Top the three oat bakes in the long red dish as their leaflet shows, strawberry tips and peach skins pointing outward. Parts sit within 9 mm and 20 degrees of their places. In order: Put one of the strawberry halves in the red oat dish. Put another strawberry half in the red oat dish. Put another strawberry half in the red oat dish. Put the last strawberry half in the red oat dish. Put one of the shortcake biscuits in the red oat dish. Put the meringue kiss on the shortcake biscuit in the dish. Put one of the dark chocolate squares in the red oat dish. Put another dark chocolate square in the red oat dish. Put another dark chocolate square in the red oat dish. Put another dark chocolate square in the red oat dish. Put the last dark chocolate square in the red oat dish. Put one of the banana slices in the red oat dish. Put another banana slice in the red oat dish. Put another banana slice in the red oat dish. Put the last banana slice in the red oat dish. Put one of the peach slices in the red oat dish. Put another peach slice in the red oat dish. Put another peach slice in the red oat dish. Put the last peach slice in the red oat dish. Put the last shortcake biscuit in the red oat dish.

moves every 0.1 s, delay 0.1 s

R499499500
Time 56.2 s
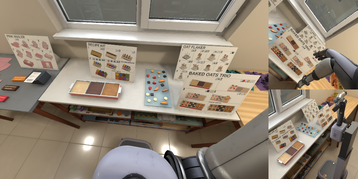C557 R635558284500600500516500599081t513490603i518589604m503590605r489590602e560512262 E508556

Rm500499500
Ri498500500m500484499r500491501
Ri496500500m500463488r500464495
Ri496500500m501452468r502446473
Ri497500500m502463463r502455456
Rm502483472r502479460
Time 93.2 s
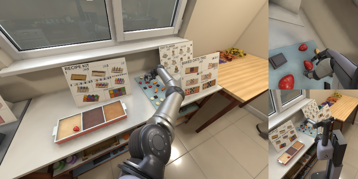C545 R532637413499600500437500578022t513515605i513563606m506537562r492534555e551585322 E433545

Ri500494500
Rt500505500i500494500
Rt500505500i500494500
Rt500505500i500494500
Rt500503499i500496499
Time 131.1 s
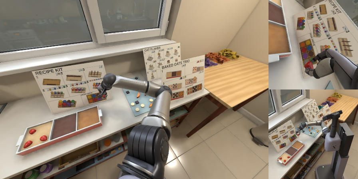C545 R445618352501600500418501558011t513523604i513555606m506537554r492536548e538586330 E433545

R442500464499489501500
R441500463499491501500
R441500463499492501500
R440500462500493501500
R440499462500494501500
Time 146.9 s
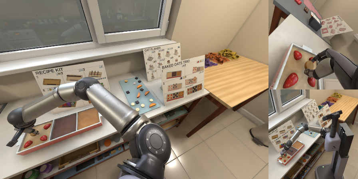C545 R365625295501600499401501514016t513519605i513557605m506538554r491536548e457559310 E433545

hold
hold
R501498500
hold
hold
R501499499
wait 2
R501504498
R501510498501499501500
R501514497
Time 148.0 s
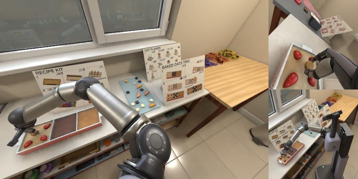C545 R365626295500600499401501514016t513519605i513557605m506538554r491536548e457559310 E433545

R501514498
hold
R500504499
R500500499
hold
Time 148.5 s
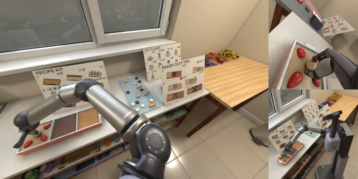C545 R365630295500600500401500514016t513519605i513557605m506538554r491536548e457561310 E433545

hold
Rt500506499i500496500
Rt500502500i500498500
R500498499t500499500i500501500
Rt500497500i500502499
Rt500496500i500503500
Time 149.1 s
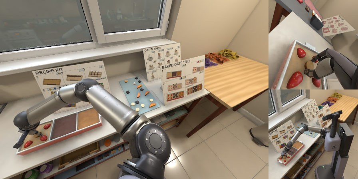C545 R365630295500600500401500514017t513518605i513559605m506538554r491536548e457561310 E433545

hold
Rt500499500i500502500m500499502r500499502
Rm500499504r500499504
R501498499i500501500m500500505r500499505
R501496499i500501500m500500505r501499505
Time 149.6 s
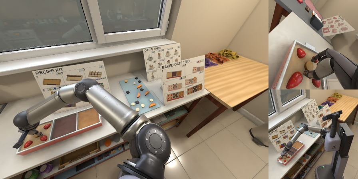C545 R365630295500600500401500514021t513516605i512561605m506537557r491535551e457561310 E433545

R501493499m500500504
R502484500500501500500
R506475502500503500500r500500501
R521470508500508500500m500500501e519477513
R537471516500513500500e530472521
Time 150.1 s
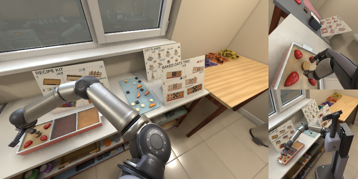C545 R366624295500600500401500516021t513516605i512562605m506537562r492534555e458558310 E433545

R551479523500518500500e540472526
R558488528500520500500e544477527
R561495530500521499500e546484527
R561498532500521499500
R561500533500521499500
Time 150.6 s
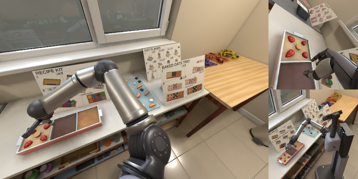C545 R389617306499600500409499542021t513516605i512562605m506537562r492534555e474547321 E433545

R561500534500521499500
R560500535500521499500
R559500537500521499500e555512520
R558500538500521499500
R557500539500521499500
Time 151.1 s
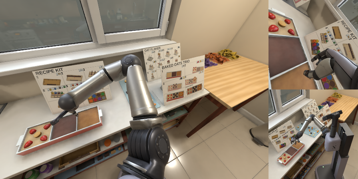C545 R415617321499600500427500568021t513516605i512562605m506537562r492534555e497547330 E433545

R556500540500521499500
R556500541501521499500
R555500542501520499500
R553501542500520499500
R552501543500520499500e546572492
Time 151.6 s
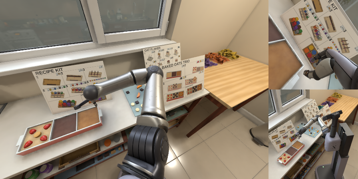C545 R439617339499600500451499587021t513516605i512562605m506537562r492534555e523562335 E433545

R552502545500521499500e538568485
R553502548501522498500e533557481
R553501548500522499500
R551501549500522499500
R550501550500521498500
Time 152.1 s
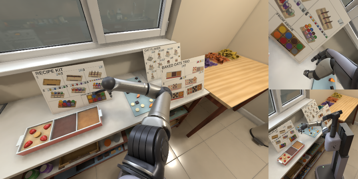C545 R462617359498600500480500598021t513516605i512562605m506537562r492534555e540590328 E433545

R549501551500521498500e514509490
R547500551501521499500e511501494
R546500552501521499500e507498497
R545501553501521499500e502497500
R543505554500521499500e497496503
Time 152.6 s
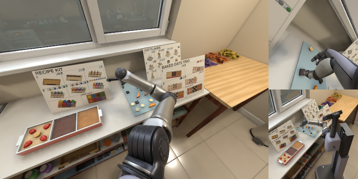C545 R483617381499600500512500599021t513516605i512562605m506537562r492534555e545595324 E433545

R541511553500521499500
R536518548501519499500
R530523540501516499500
R521525528501512500500
R513522517501509500500
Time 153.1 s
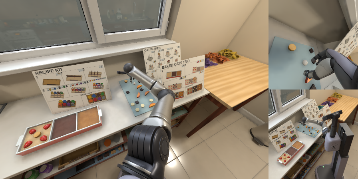C545 R499624402500600499539501592021t513516605i512562605m506537562r492534555e543592326 E433545

R506515507
R502507502
hold
hold
hold
hold
